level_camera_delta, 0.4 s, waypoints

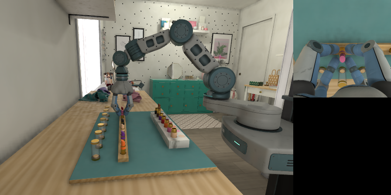R -118 225 750, 1 100 0, -58 0 -81, 24, tips 0 -22 157, 22 0 157, 0 22 157, -22 0 157. Base. Camera 282, 0 20 98, 100 -2 0

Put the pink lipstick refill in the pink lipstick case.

R500507500500500500488t500505500i493500500m500494500r505500500 B500500500
